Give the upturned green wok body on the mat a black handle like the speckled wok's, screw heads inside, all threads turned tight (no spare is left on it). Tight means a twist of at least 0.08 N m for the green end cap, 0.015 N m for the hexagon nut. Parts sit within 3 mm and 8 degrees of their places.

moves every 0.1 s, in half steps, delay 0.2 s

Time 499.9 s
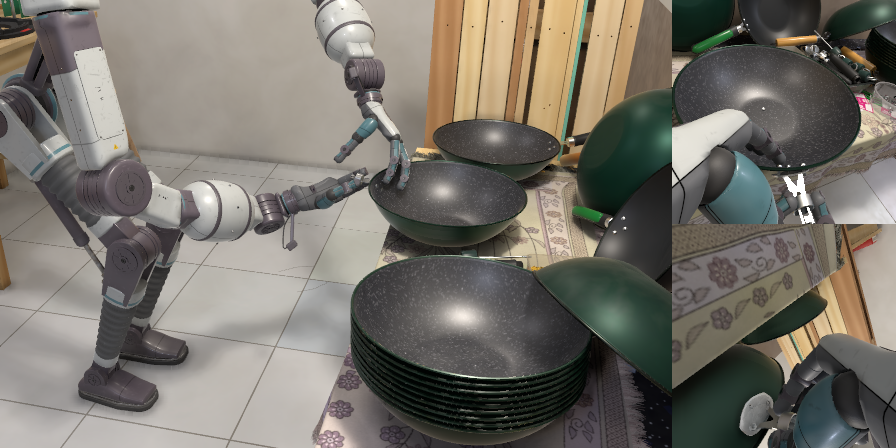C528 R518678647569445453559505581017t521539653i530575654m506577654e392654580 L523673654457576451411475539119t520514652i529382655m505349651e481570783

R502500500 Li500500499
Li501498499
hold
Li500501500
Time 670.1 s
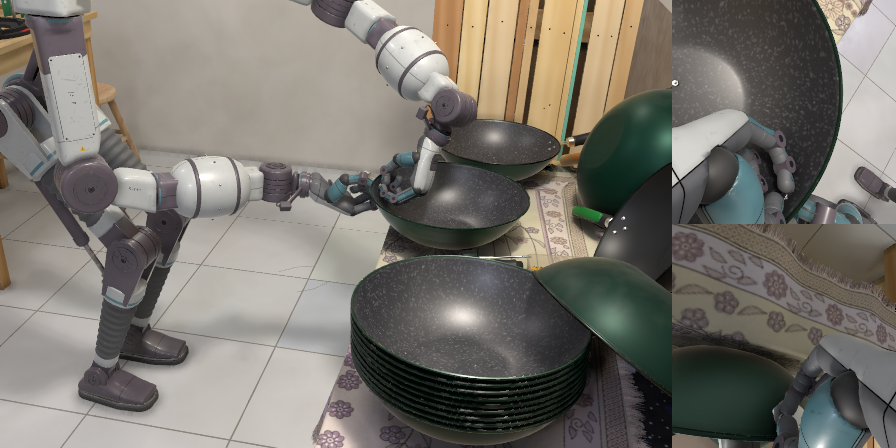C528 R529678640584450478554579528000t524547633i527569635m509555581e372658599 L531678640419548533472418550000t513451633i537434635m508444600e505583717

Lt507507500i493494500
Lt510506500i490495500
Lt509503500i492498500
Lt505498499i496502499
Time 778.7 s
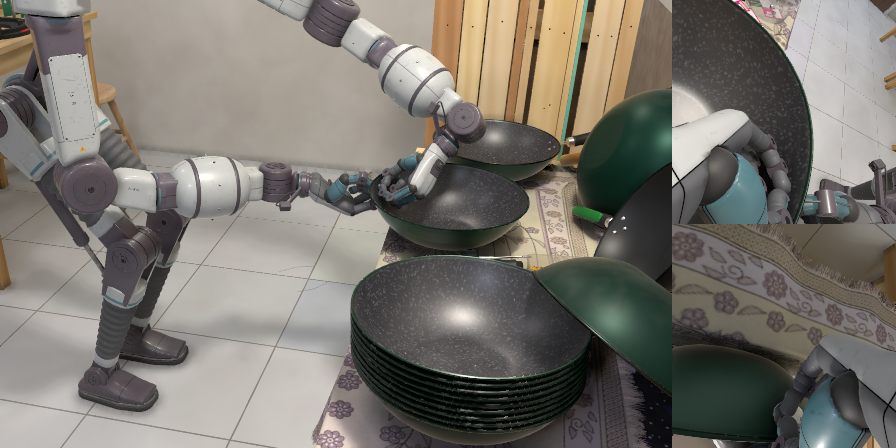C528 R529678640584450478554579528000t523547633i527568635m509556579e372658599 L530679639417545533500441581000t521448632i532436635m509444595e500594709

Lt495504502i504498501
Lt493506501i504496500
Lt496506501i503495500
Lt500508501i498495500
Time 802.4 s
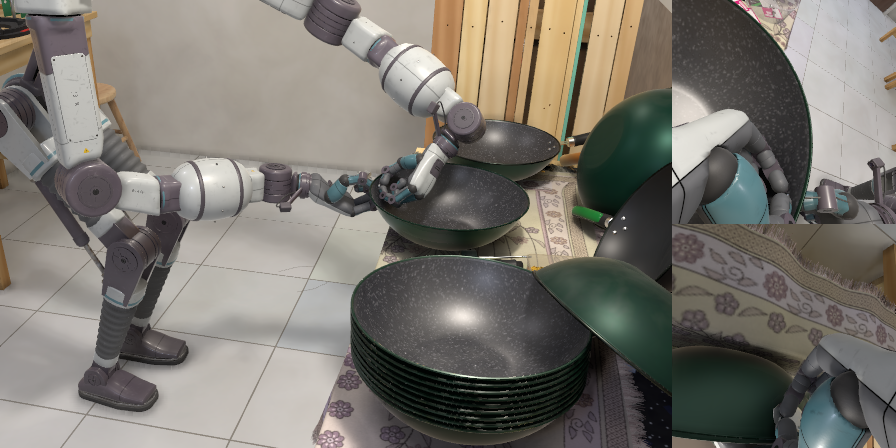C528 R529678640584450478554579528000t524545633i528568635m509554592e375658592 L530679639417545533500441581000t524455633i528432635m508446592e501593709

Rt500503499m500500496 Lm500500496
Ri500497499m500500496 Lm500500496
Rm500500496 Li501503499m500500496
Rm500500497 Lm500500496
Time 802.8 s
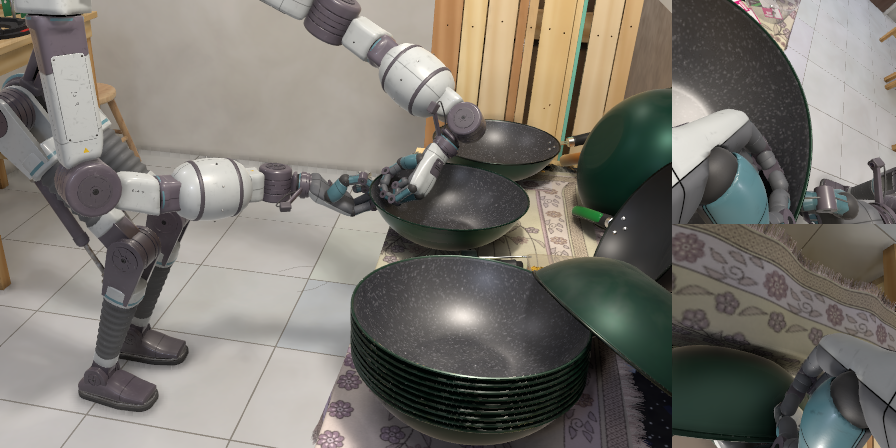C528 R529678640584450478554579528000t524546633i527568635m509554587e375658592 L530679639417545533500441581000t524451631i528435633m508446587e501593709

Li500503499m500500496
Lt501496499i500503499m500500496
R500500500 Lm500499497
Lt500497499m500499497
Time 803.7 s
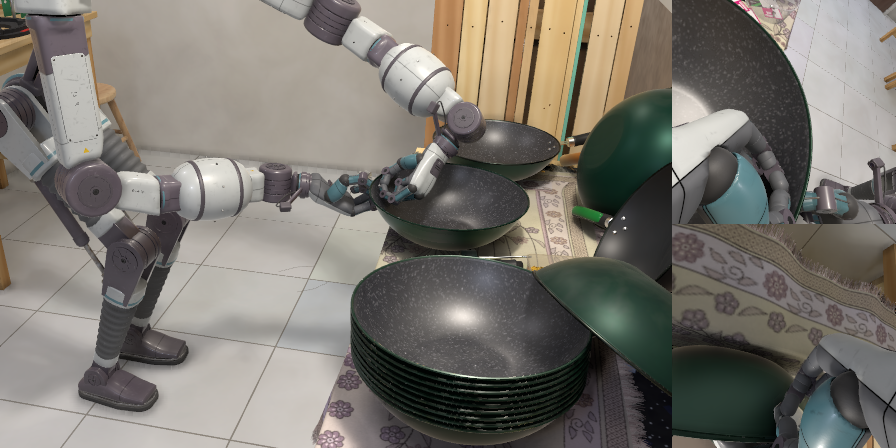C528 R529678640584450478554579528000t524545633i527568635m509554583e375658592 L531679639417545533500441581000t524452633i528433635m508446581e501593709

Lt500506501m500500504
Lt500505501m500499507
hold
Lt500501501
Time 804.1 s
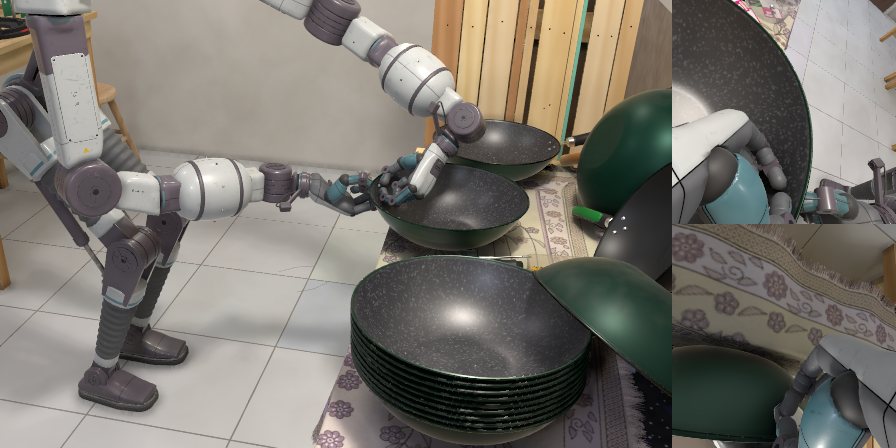C528 R529678640584450478554579528000t524545633i527568635m509554583e375658592 L530679639417545533500441581000t524457633i527426636m508447589e501593709

Lm500500501
hold
hold
Lt500499500
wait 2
Rt500502499i500498499
Rt500501500i500499500
Rt500499500i500501500
hold
Rt500498500i500502500
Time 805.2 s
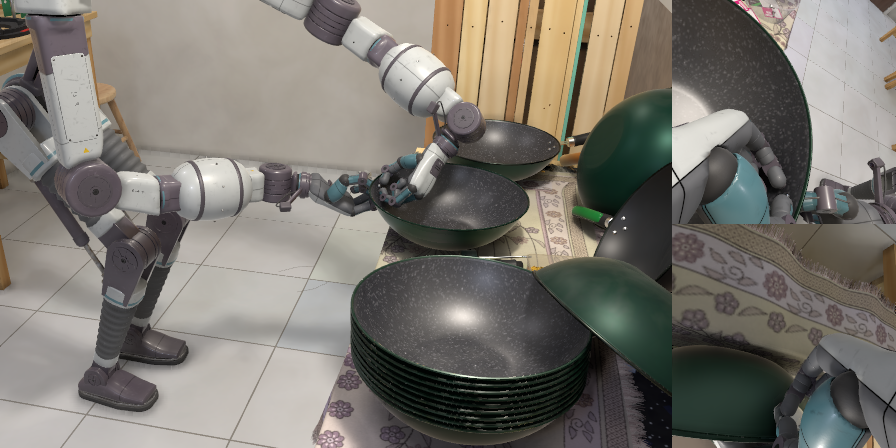C528 R529678640584450478554579528000t524545633i527568635m509554583e375658592 L530679639417545533500441581001t524457633i527426636m509446593e501593709

Rt500498500 Lt500501500
Rt500496500i499505500
Rt500498500i499505500
Ri499505500
Ri500501500
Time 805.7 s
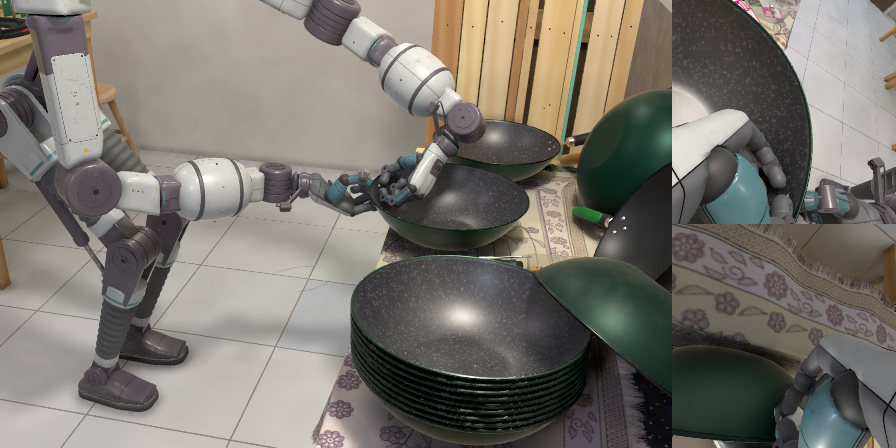C528 R529678640584450478554579528002t524542633i527573635m509554583e375658592 L530679639417545533500441581001t524457633i527426636m509446593e501593709

hold
hold
R498500500i500499500 L504498499
R493504504 L511494496
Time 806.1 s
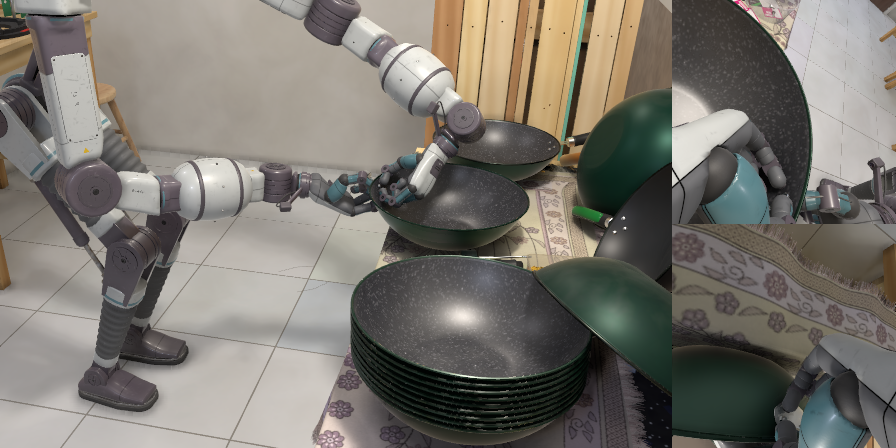C528 R529678640584450478554579528002t524542633i527574635m509554583e375658592 L530679639417545533500441581001t524457633i527426636m509446593e501593709

R484506501502502502500i500501500m500500503 L518480490
R475506489511506504500m500500506 L524450489
R470502473522510508500m500500507e465500499 L527424493
R466498464527512511500m500500506e471498477 L527422505504498497500
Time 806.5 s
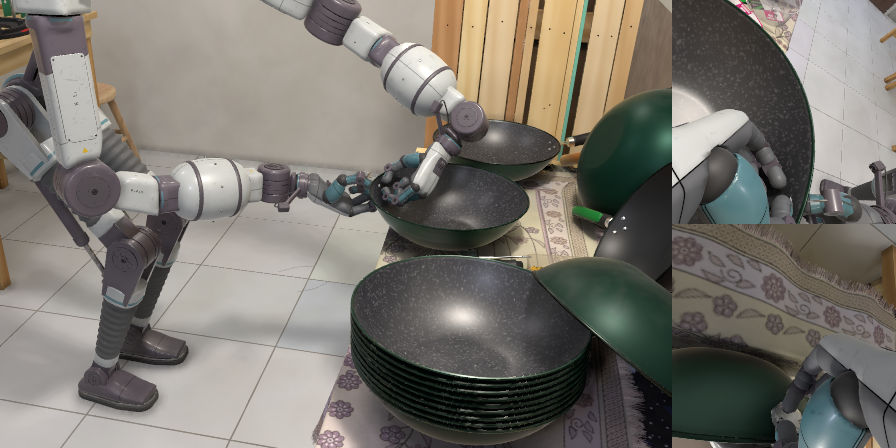C528 R526679639584452475553579530002t524542633i527574635m509554586e372658593 L534674637417545533500441581002t524458633i527426636m509446593e502590706

R465496460529514513500e475496468 L529434521511496494500
R469496457531516512500e484494460 L532452547518492490500
R469494459531516512500m499500501e484494469 L536464566524490487500
R470492463531516512500e475498487 L536472576527488484500
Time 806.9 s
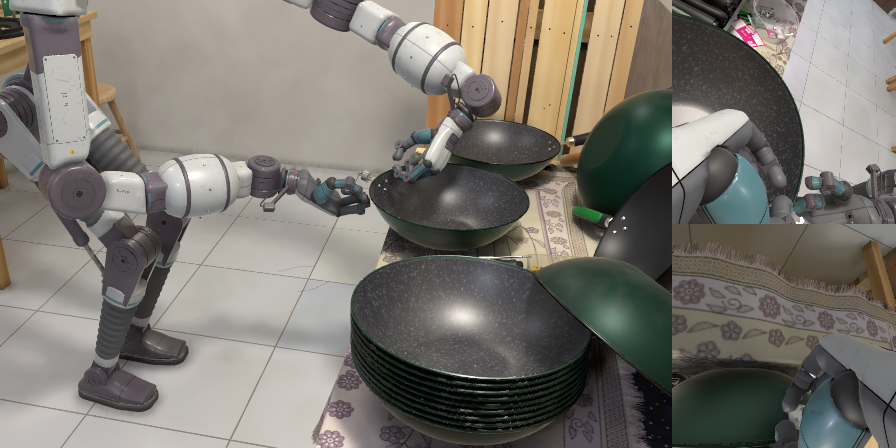C528 R519679631585465460550576540002t524542633i527575635m509554592e366657587 L540660640418546534497437578002t524458633i527426636m509446593e506581714

R473484469533516512500 L536472576527488484500
R477472478531516512500 L536472578527488484500e508452549
R483460487531516512500 L536472576529488484500e508450541
R486456493531516512500 L537472574527488484500e505454538
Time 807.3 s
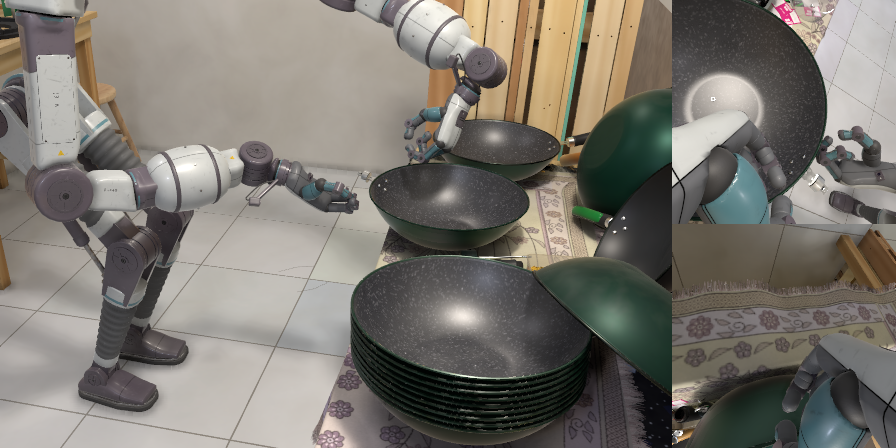C528 R513677623582484445549570552002t524542633i527575635m508554592e361656585 L548654657420548536482424563002t524458633i527426636m509446593e508571726

R489456494531516512500e514500499 L532478567524490487500
R489454494531518512500e524500489 L518486539515496491500
R493456493531518512500e527500495
R503464493531516514500e541500490
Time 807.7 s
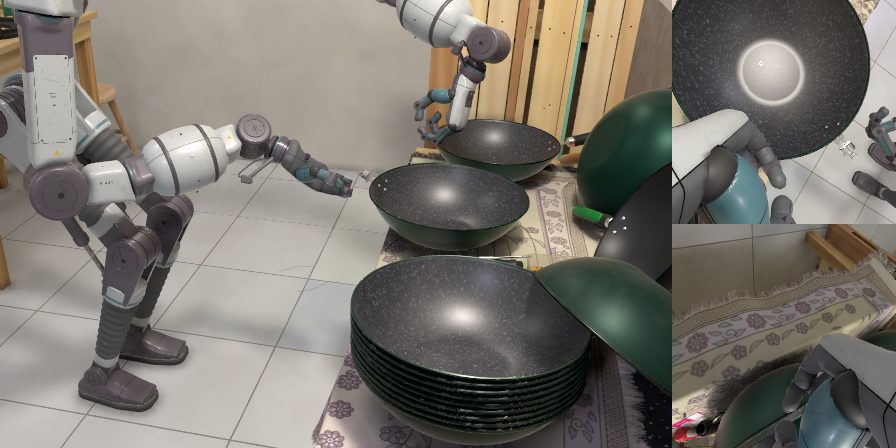C528 R509669621575506434549561562002t524542633i527575635m508554592e362656585 L555649672422550538469416545002t524458633i527426636m509446593e508563733

R517470493531516514500e557500489
R533478493531516512500e572498484
R544484493531516512500e579494488
R549488492531516514500e582490484
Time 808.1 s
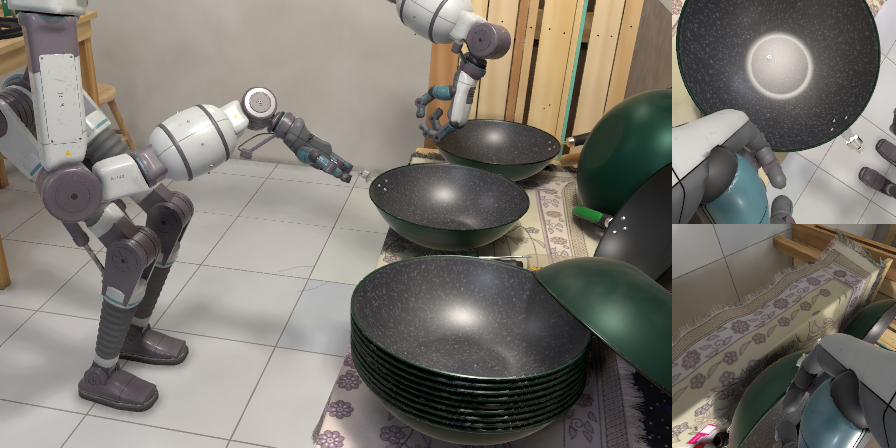C528 R511662619564532430552548570002t524542633i527575635m508554592e374656582 L555649672423550540469416545002t524458633i527426636m509446593e509563732

R549490492531516514500e579488486
R549488492531516514500e577484478
R547488493533514512500e572482482
R547488491533514512500e571478476
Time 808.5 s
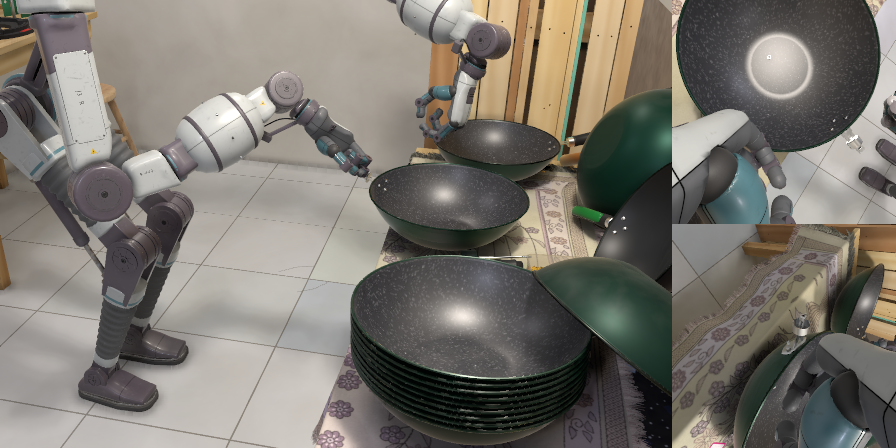C528 R521661618552554433557537573002t524542633i527575635m508554592e391654579 L555649672423550540469416545002t524458633i527426636m509446593e509563732

R547490491531514514500e567478478
R549486488531516514500e566472475
R549492490533516514500e560474482
R551498492533514512500e554476483
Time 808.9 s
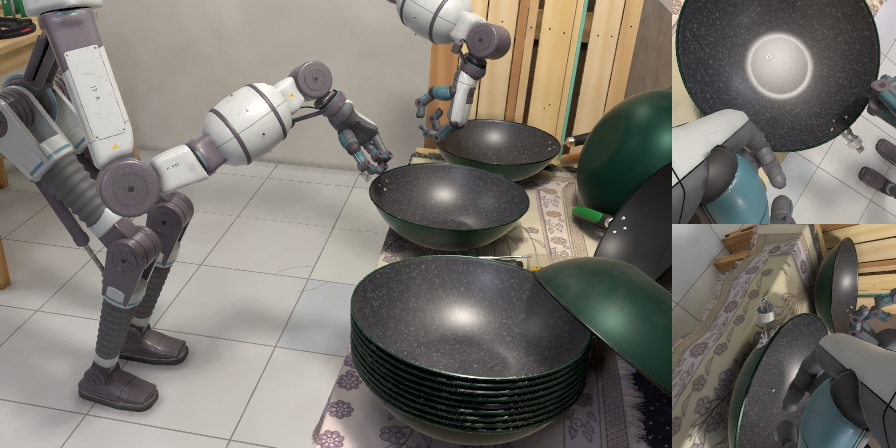C528 R529660617540570441562526574002t524542633i527575635m508554592e406649574 L555649672423550540469416545002t524458633i527426636m509446593e509563732

R556510493533514512500e551478488
R568528493531514512500e552476496
R576546495531514512500e555470491
R581558496531514512500e559462480
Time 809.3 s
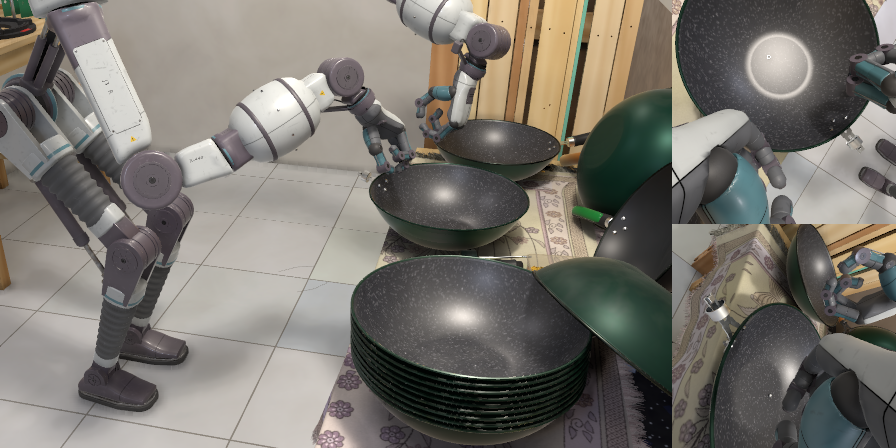C528 R541661616527586457568515571002t524542633i527575635m508554592e418643572 L555649672423550540469416545002t524458633i527426636m509446593e509563733

R582562494531514510500e561460480
R582562494533514510500e561460488
R582562494533514510500e559466511
R584562493531514510500e560470533
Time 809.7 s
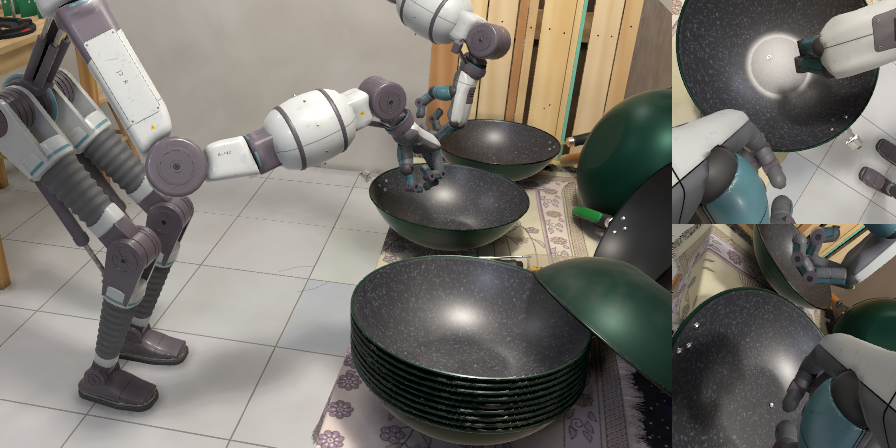C528 R558674616514596475575506566002t524542633i527575635m508554592e432635569 L555649672423550540469416545002t524458633i527426636m509446593e509563733

R576564495528514509500
R555560497524512507500
R534554497517508505500
R522542498508504500500
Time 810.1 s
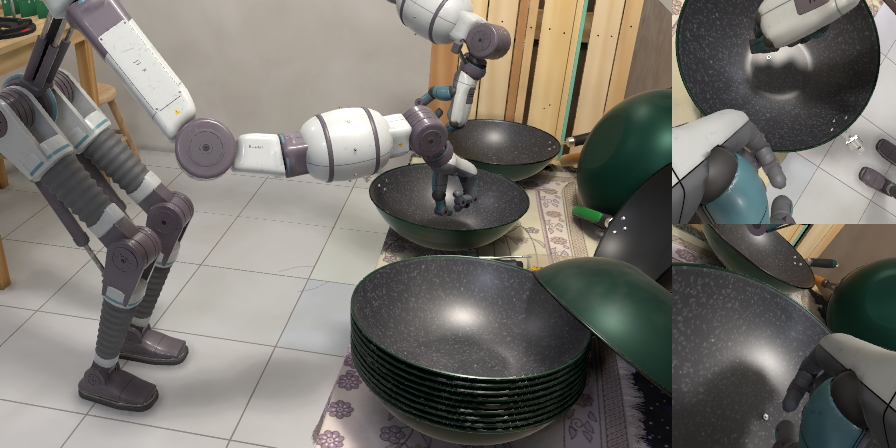C528 R575689616503600498582499557002t524542633i527575635m508554592e445628577 L555649672423550540469416545002t524458633i527426636m509446593e509563733

R514530497 L500500500
R506514501
hold
hold
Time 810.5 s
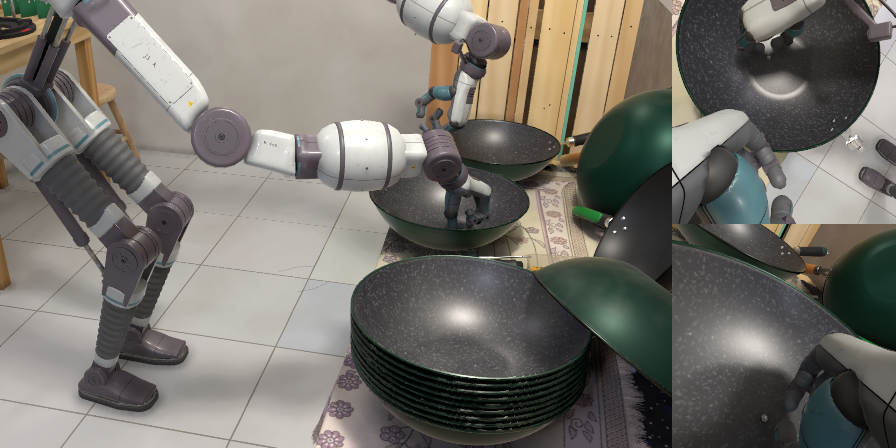C528 R579695615502600502583497555002t524542633i527575635m508554592e448626580 L555649672423550540469416545002t524458633i527426636m509446593e509563732

R500502498
R498504500
R493506507
R487508515
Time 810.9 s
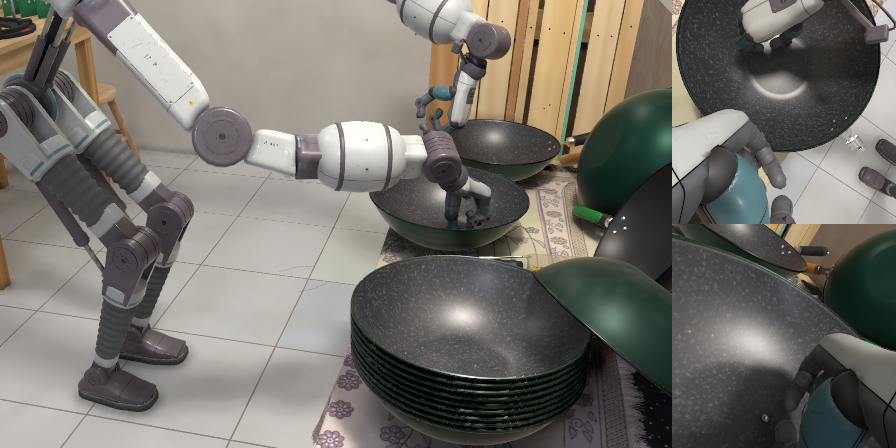C528 R579695615502600502583497555002t524542633i527575635m508554592e448626580 L555649672423550540469416545002t524458633i527426636m509446593e509563732

R485510517
R487508515
R493506507
R498502502
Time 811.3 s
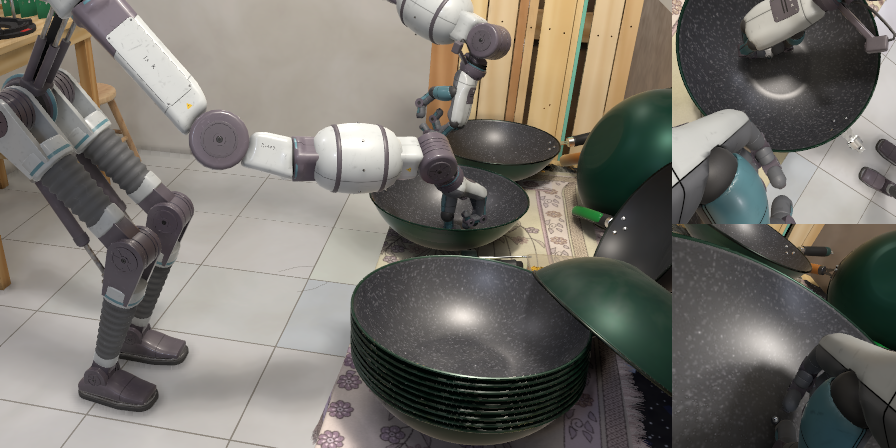C528 R576697618502600502583497555002t524542633i527575635m508554592e445629581 L555649672423550540469416545002t524458633i527426636m509446593e509563732

hold
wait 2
R500502500
hold
R500502500
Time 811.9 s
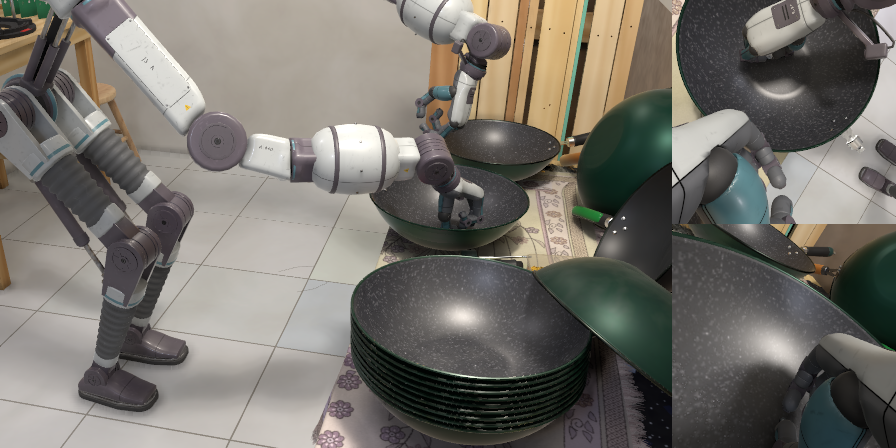C528 R576698619502600502583497555002t524542633i527575635m508554592e445629581 L555649672423550540469416545002t524458633i527426636m509446593e509563732

R500502500
R500502500
R500502500
R500502500
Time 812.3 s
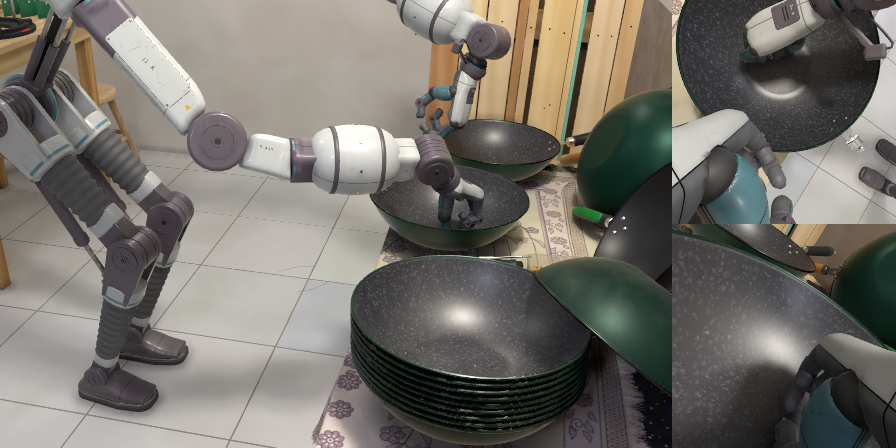C528 R576698619502600502583497555002t524542633i527575635m508554592e445629581 L555649672423550540469416545002t524458633i527426636m509446593e509563732

R500502500
R500504500
hold
hold
R500502498
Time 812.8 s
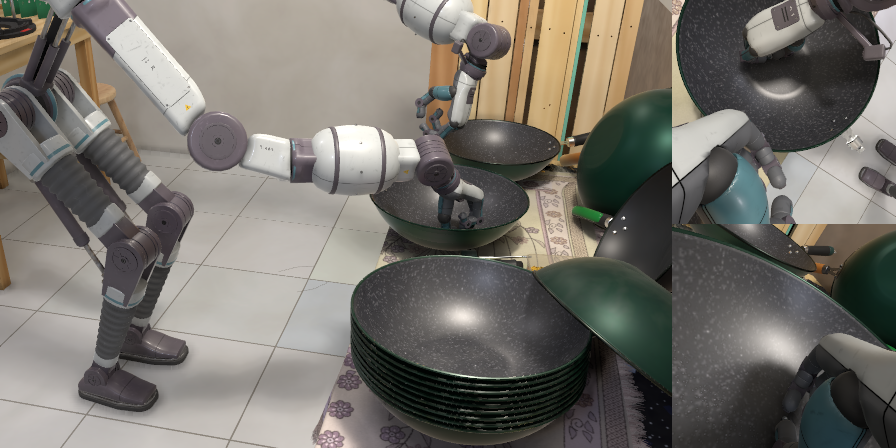C528 R575699619502600502583497555002t524542633i527575635m508554592e445629582 L555649672423550540469416545002t524458633i527426636m509446593e509563732

hold
R500504500
hold
R500500500
hold
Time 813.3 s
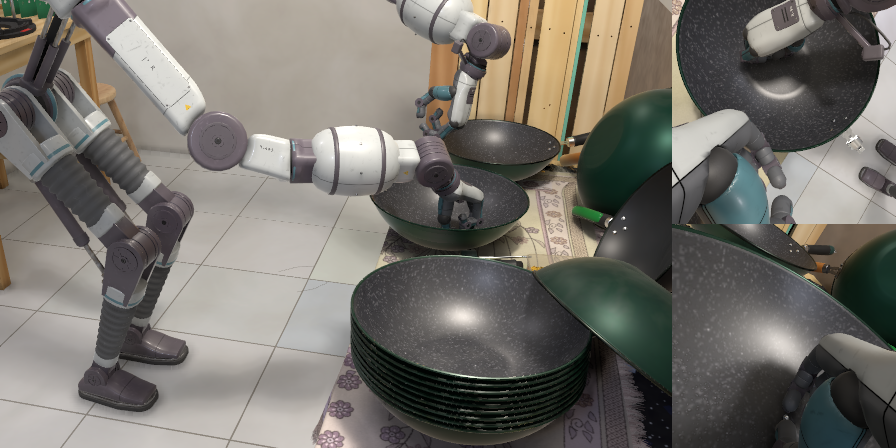C528 R575699619502600502583497555002t524542633i527575635m508554592e445629582 L555649672423550540469416545002t524458633i527426636m509446593e509563732

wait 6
R500502500
R500504500
hold
R500504500
R500500500i500500501
hold
hold
hold
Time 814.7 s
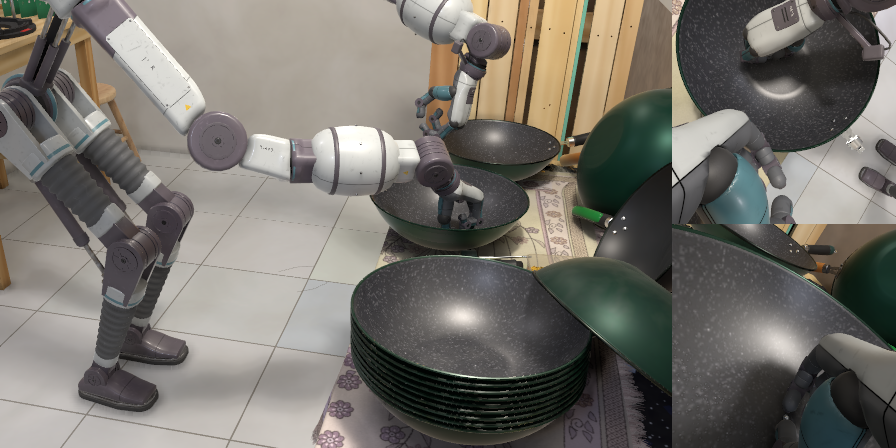C528 R575699619502600502583497555002t524542633i527574635m508554592e445629582 L555649672423550540469416545002t524458633i527426636m509446593e509563732

R500502500
Ri499501500
Rt500501500i499500500
Rt500504500i500496500
Rt500505500
Ri500495500
Rt500504500i500495500
Rt500503500
